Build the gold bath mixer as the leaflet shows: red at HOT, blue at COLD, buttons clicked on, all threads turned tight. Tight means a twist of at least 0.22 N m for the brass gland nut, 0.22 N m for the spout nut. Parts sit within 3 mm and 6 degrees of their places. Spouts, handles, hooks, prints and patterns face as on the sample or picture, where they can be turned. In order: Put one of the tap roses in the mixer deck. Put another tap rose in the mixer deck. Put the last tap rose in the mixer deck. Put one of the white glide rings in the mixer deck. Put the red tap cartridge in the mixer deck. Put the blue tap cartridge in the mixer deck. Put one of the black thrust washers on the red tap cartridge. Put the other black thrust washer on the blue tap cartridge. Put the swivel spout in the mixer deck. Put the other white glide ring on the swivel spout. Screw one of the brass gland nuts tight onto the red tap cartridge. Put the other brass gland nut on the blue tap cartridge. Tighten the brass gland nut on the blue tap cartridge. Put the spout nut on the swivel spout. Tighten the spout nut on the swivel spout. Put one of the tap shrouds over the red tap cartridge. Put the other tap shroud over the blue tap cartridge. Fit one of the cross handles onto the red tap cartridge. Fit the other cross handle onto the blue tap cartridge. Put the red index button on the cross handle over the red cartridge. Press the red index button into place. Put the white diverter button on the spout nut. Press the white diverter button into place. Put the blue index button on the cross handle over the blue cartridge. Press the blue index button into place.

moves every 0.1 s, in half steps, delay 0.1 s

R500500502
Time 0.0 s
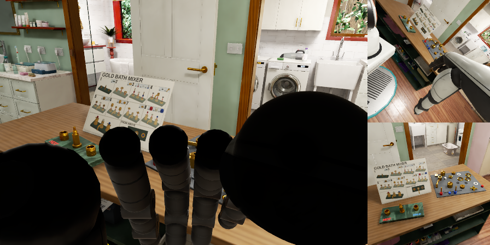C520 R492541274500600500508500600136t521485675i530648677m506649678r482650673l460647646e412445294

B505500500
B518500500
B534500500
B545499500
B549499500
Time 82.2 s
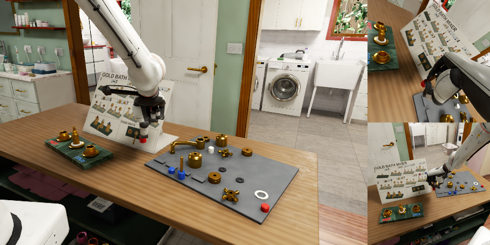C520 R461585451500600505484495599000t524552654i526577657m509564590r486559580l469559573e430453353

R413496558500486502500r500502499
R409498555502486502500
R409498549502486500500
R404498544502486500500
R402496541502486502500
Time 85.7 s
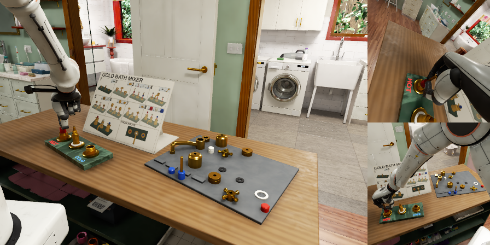C520 R378594481495600505450493586000t524552654i526576656m509564589r486561579l469559572e408463375

R503514497
R501516496
R501518496
R501518496
R501516496
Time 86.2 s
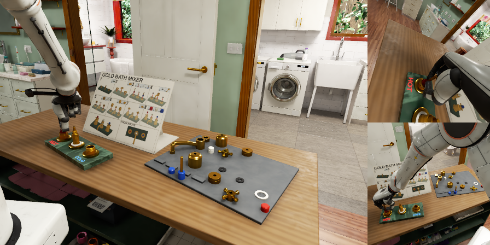C520 R378597481495600505450493586000t524552654i526576656m509564589r486561579l469559572e408464377

R501516496
R501516496
R503518497
R503518497
R503518497
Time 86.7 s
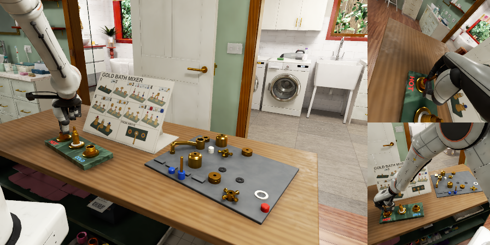C520 R378599481495600505450493586000t524552653i526576655m509564589r486561579l469559572e408465378

R503520497
hold
R500498500500500500500
R502498498
hold
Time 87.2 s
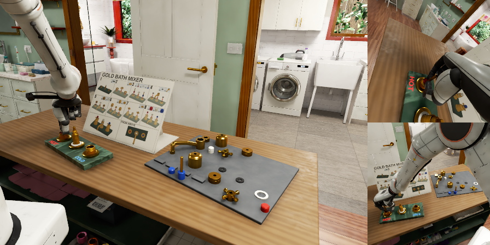C520 R378599481494600505450492586000t524552654i526576656m509564589r486561579l469559572e408465378

hold
hold
hold
R503502497498500500500i501494497
R503500497t500503499i500497499
R503498497t500499500i500499500
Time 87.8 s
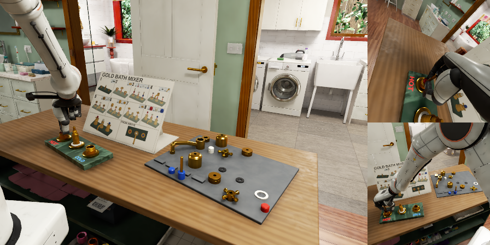C520 R378599481495600505450493586000t524552654i526576656m509564589r486561579l469559572e408465378

Ri500501500
R503496497t500498500i500502500
R503490497t500498500
R502478498t500496500i499503499
R500464498t500492500i498512499m500498507r500498506l501498505
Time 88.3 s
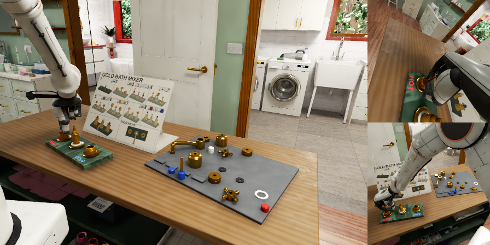C520 R379598481495600505450493586001t524549654i526580657m509564589r486561579l469559572e408464377

R500454498t500495500m500499508r500498505l500498504
R500452498i499506500m499500508r500497509l501497508
R500452498m499500508r500500505l500499505
R500460498m500499507r500500505l500500504
R502478498m500499505r500500503l501500502
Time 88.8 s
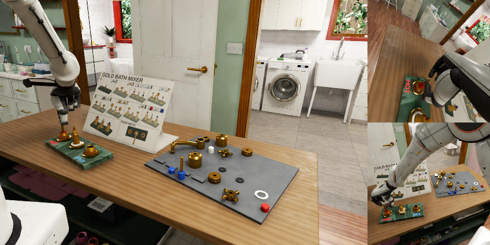C520 R379586481495600505450493586012t524543654i525590656m509562601r486559589l469556581e409460371

R502492498i500499500r500500503l501499503
Rr500499502l501500502
Rr500499502l501500502
Rm500501501
hold
R498498498
hold
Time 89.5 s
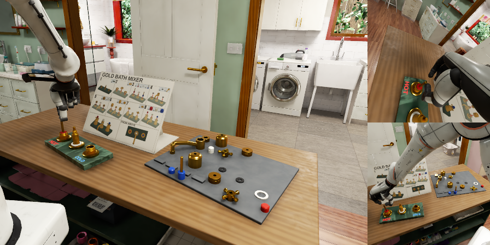C520 R379584481495600505450493586011t524543654i525590656m509562605r486557593l470556585e409460370

hold
hold
R514488491t500495500i499505500
R531480482500502500500
R554478469500506500500
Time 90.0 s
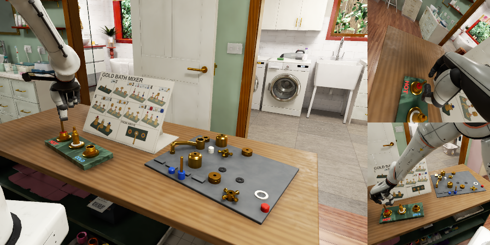C520 R381582479495600505451493587017t524540654i524594656m509562605r486557593l470556585e410458368

R574482462500508500500i500501500
R589488452500510500500
R596492448498514500500
R598496448498516498500
R600498447498516498500
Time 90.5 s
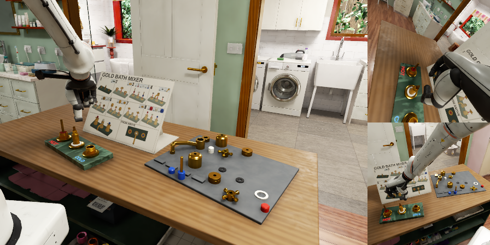C520 R405579468495600506461493592019t524538654i524595656m509562605r486557593l470556585e416452356

R601500445498516498500
R601502445498518498500
R598502446498520498500
R598502446497520497500
R601502445497520497500
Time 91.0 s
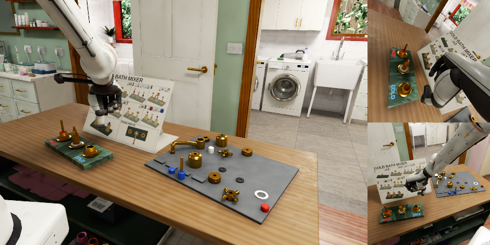C520 R432579453497600507478493597019t524538654i524595656m509562605r486557593l470556585e420449345

R598500446498518498500
R598500446498520498500
R598500448497520497500
R600502447497520497500
R602502447497518497500
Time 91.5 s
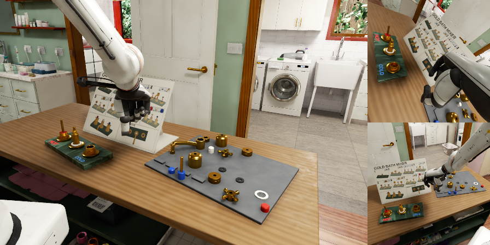C520 R459579439498600507496493600019t524538654i524595656m509562605r486557593l470556585e424448339

R598502446497518497500
R598504448498518498500
R598506448498516498500
R600510449497514497500
R595516450497512497500
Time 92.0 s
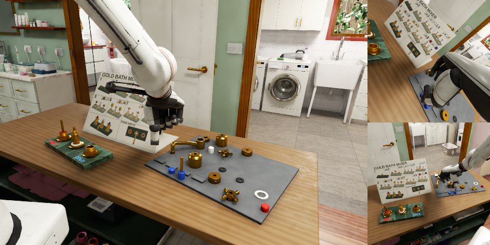C520 R486581425500600506511494599019t524538654i524595656m509562605r486557593l470556585e430449338

R586524454498512498500
R563536465
R537540482498504498500
R516526493
hold
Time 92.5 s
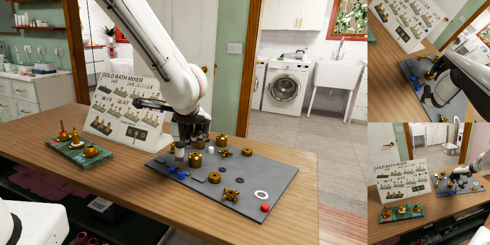C520 R501589418500600505517495598019t524538654i524595656m509562605r486557593l470556585e440452341

hold
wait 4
R498500500
hold
R498498500
R498498500
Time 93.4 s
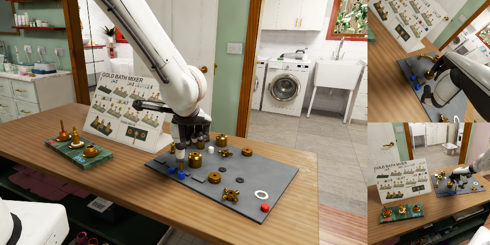C520 R500589418501600505517495598019t524538654i524595656m509562605r486557593l470556585e440452341

hold
R498504500t500506500i500495500
R500514500
R500528500i501495500
R500538500i501495500
R500540498i501495500
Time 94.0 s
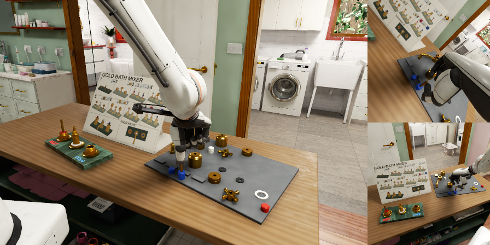C520 R501593418501600505517495598011t524544654i525590657m509562605r486557593l470556585e444454343

R500536498t500501501i500495500
R498532500t500503501i500495500
R498530500t500504500i500495500
R498522500t501504500i501495500
Rt501504500i501494500
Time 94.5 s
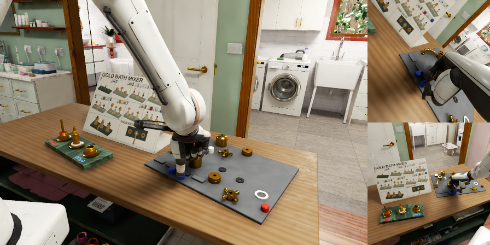C520 R501603418501600505517495598003t524547655i525582657m509562605r486557593l470556585e449458347

Rt500504500i500494500
Rt500504500i500494500
Rt500500499i500499499
Rt501502498i501497497m500500499r500500499l500500499
Rt501505497i501494496m500499495r500500496l500500496
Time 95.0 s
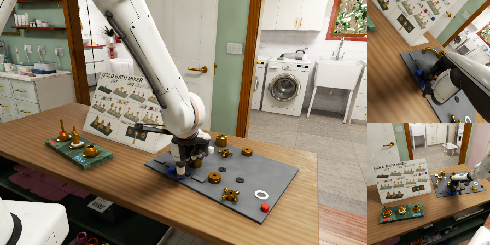C520 R501604418501600505517495598000t524550655i526578657m509562605r486557593l470556585e449458347

Rt501507497i501493496l501500496
Rm500500495r500500496l501501496
Rt500508497i501493497m500500495r500500496l501501496
Rr500500496
R498490500t501507497m500500496r500501496l500501497
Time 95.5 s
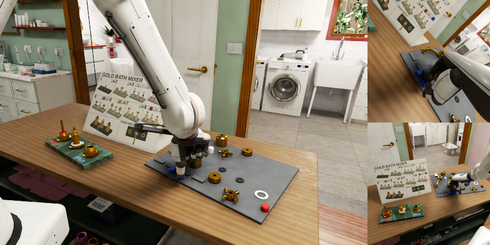C520 R501604418501600505517495598000t524551654i526576656m509562597r486557587l470557578e449458347

R496472499m500500496r500501496l500501497
R483458504500498500500
R462450514m500501496r499501497l500501497
R439456523500496500500
R420464529500492500500m500501497r499502498l500501498
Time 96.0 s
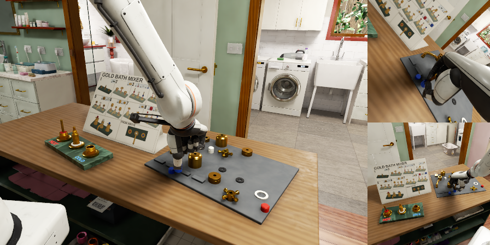C520 R495595420501600506516494599000t524551654i526576657m509562591r486558582l469558574e440452343

R409476533500488502500
R406482536500488502500
R404488536500488502500m500501500r500502499
R404494536500486502500
R404496536502486500500
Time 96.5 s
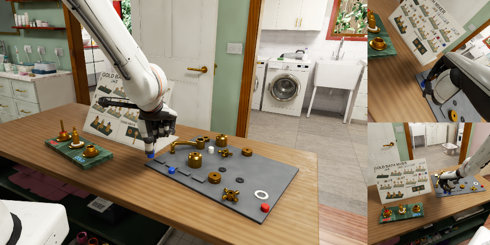C520 R470589429501600505506495600000t524551654i526576657m509563589r486561580l469559572e428449341

R404498536502486500500
R404498536502486502500
R406498534502486502500
R404496536502486502500
R404496536502486502500
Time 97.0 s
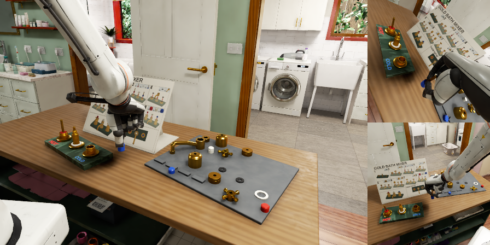C520 R444589439501600505493495600000t524551654i526576657m509564589r486561580l469559572e421448343

R406496534502488502500
R413496531502490502500
R426498528502492502500
R442504522502494502500
R466504513
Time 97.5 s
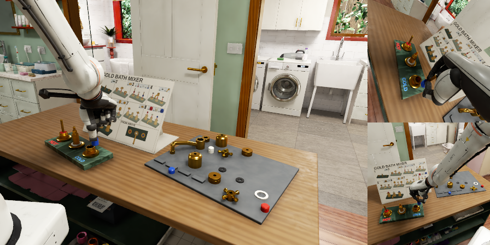C520 R420589448500600505483496598000t524551654i526576657m509564589r486561580l469559572e417449347

R487500505
hold
R502498498
hold
R500502498504500501500
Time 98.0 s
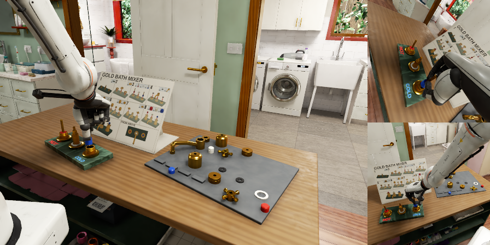C520 R417590449499600505482495598000t524551654i526576657m509564589r486561580l469559572e417449348

R500506498508500500500
R504508499509500498500
R504508501
R502510500502500500500
R500510500
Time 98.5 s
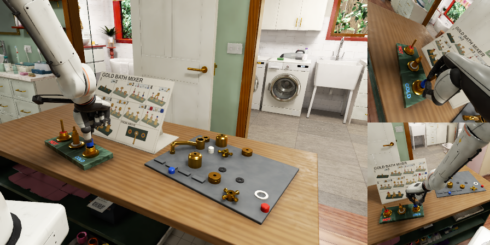C520 R417592450500600510482490598000t524551654i526576657m509564589r486561580l469559572e417450350

R500510498
R500508498
R500512498
R500514498
R500518498
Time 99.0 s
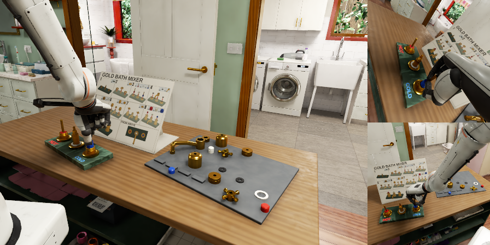C520 R417594450500599511482490598000t524551653i527575656m509564589r486561580l469559572e417450352

R500520500
R502522500
R502498500
hold
hold
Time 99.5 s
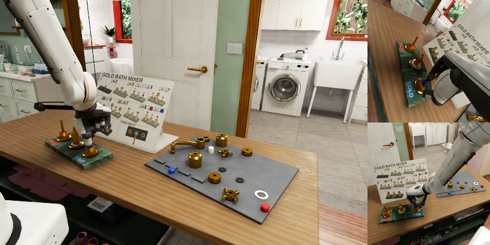C520 R417595450500599510482490598000t524551654i526576657m509564589r486561580l469559572e418451352

hold
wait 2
R500498498
R500502498
R500508498
R500510498
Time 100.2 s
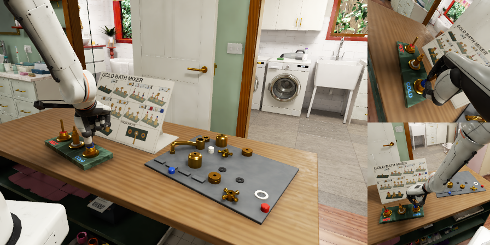C520 R417595450500599510482490598000t524551654i526576657m509564589r486561580l469559572e418451353

R500514498
R500516498
R500518498
R500516498
R500516498
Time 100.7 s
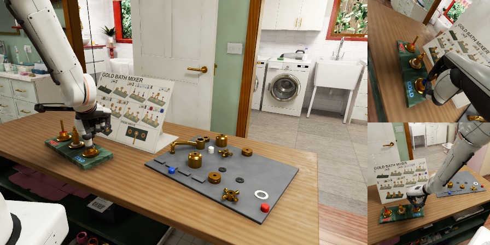C520 R417598450500599510482490598000t524551654i526575656m509564589r486561580l469559572e418452355

R500516498
R500516498
R500518498
R500522498
R500526498
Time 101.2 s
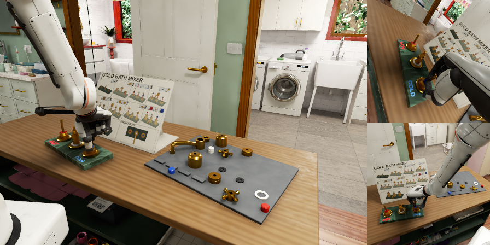C520 R417600450499599511483489598000t524550653i527575655m509564589r486561580l469559572e418453357

R500530498
R500534498
R501538496
R500500500
hold
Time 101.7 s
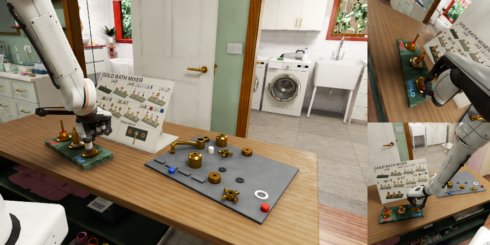C520 R417600450499599510483490598000t524550651i527575654m509564589r486561580l469559572e418452356

hold
hold
hold
hold
R501502496t501505499i501497498
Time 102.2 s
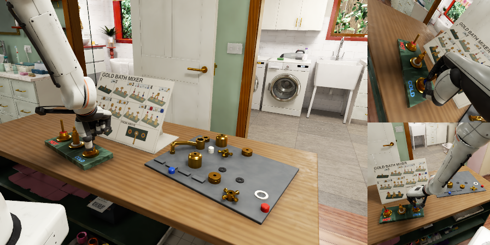C520 R417599450500599510482490598000t524550653i527575656m509564589r486561580l469559572e418452356

R501500496t500501500i500499500
R500498498t500499500i500501500
R500496498t500498500i500501500
R500494498t500497499i500502499
R500490498t500497499i499502499
R500480498t500492501i498512500m500499505r500499502l500499502
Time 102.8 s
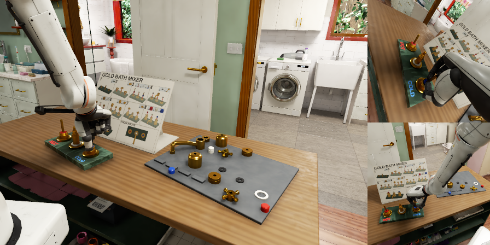C520 R417598450500599510482490598002t524548653i526578656m509564589r486561580l469559572e418452355

R500466498t500494501m500499504r500500505l501497508
R500456498t500498501m500498511r500498506l500499506
R500452498t501502500m499499510r500495506l500499503
R500456498m499500509r500497506l500500502
R500462498t500501500m500500503r500499507l501500502
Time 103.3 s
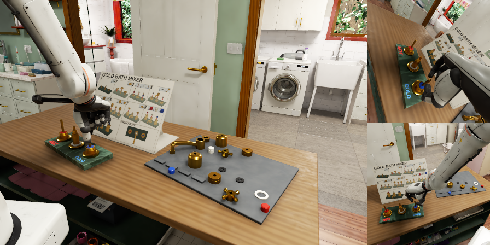C520 R417588450500599510482490598011t524543654i525590656m509561602r486557588l469557579e416448345

R502480498m500500502l501500502
Rl501500502
R500500500m500501502l500500502
Rl500500502
hold
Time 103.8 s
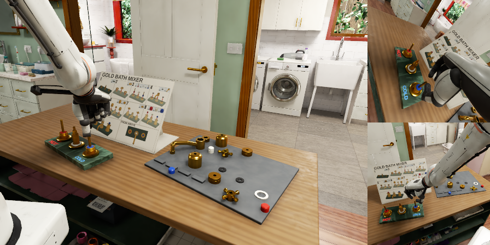C520 R417585450500599510482490598011t524544654i525590656m509562605r486557594l469557582e416448343

Rl501499501
Rl501499501
Rl501499501
R501500496
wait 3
R520500494t500497500i500503500
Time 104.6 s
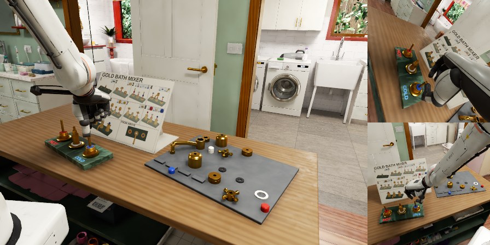C520 R417585450500599510482490598011t524544654i525590656m509562605r486557594l470555584e416448343

R540502488
R564504482
R579506479498502500500
R592506474
R601508472498502500500
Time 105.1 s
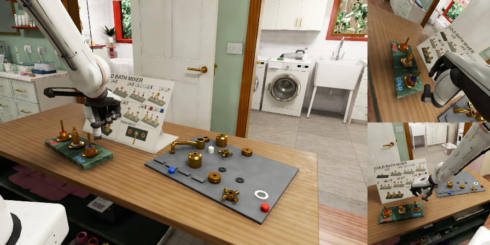C520 R432586446500600510483490598015t524541654i525593656m509562606r486557594l470555584e421448343

R605508473498502500500
R605506473
R605508471496502499500
R605508473497504497500
R605508473497504497500
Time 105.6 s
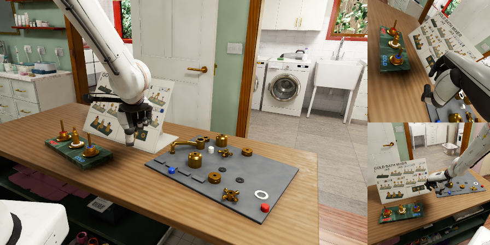C520 R461588438499600508484492598015t524541654i525593656m509562606r486557594l470555584e431451346

R603506472496504499500
R605506473
R603506472496502499500
R605508471
R605508473497504497500
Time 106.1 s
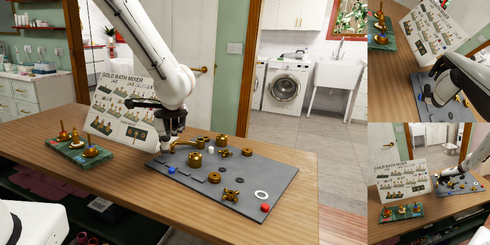C520 R490590431499600506487494599015t524541654i525593656m509562606r486557594l470555584e445456348

R603506472
R603504472498504498500
R603508472498502500500
R603510472498502500500
R600512474498502498500
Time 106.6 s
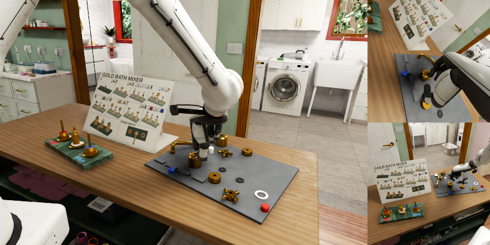C520 R519593423499600504489496599015t524541654i525593656m509562606r486557594l470555584e461465349

R598514473498502498500
R594520474498502498500
R585528476498504498500
R564536482
R535538490
